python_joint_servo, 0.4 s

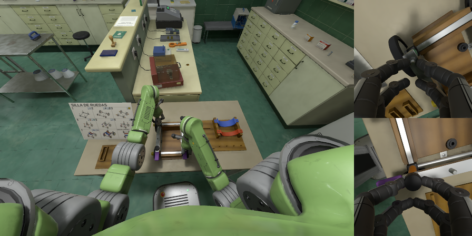R joints -21 -36 53 102 106 164 146, 334 -103 149, 0 0 -100, 94 -34 0, 21, tips 17 -18 146, 18 19 147, -18 5 142, -18 -6 141. L joints -16 4 63 34 135 126 -159, 551 63 147, 0 0 -100, -64 -76 0, 9, tips 19 13 146, 18 -13 146, -18 -12 146, -18 12 146. Torso joints 817. Base. Head -8 56. Camera 104 -10 824, 55 -8 -83, -14 -99 0
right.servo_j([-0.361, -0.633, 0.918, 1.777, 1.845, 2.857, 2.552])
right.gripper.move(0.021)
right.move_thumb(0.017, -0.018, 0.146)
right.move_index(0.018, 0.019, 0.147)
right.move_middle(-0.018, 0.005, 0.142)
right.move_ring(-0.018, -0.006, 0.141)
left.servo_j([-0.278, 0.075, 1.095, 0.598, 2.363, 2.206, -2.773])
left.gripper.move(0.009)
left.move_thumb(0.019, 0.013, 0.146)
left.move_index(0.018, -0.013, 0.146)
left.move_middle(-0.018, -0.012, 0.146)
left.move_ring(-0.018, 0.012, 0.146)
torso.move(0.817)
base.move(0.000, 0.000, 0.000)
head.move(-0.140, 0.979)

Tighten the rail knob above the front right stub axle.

right.servo_j([-0.358, -0.635, 0.924, 1.777, 1.844, 2.861, 2.553])
right.gripper.move(0.028)
right.move_thumb(0.017, -0.023, 0.145)
right.move_index(0.018, 0.024, 0.146)
right.move_middle(-0.018, 0.011, 0.142)
right.move_ring(-0.018, -0.011, 0.142)
left.servo_j([-0.278, 0.077, 1.093, 0.598, 2.364, 2.205, -2.773])
left.gripper.move(0.037)
left.move_thumb(0.019, 0.026, 0.147)
left.move_index(0.018, -0.026, 0.147)
left.move_middle(-0.018, -0.026, 0.147)
left.move_ring(-0.018, 0.026, 0.147)
head.move(-0.138, 0.979)
